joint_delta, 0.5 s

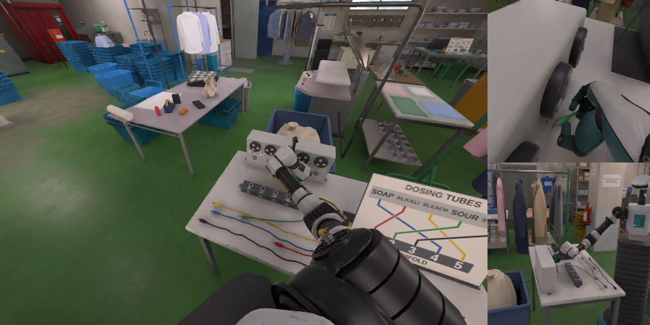R joints 16 38 70 -1 -97 144, 376 -646 887, 33 -31 -89, -84 -53 -14, 12, tips 18 28 106, 17 66 108, 6 44 74, -10 40 66, -21 39 60. Torso joints 408. Base. Head -36 42. Camera 61 -55 1517, 60 -43 -68, -59 -81 0

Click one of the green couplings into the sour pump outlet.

R468505556515468518500t500500500i500500501m500500500r500500500l500499500 B500500500
